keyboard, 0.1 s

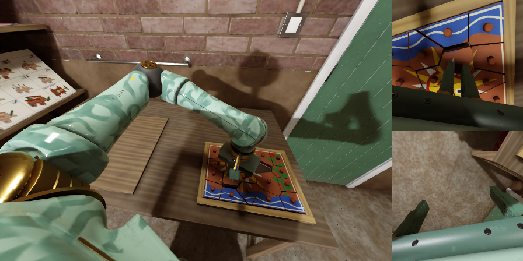R 468 284 -67, 0 100 1, -48 -1 88, 110. L 128 425 241, 0 100 0, -79 0 61, 12. Base. Head 37 42. Camera 1283, 0 67 74, 100 0 0

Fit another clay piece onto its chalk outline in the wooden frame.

L> f1 x12
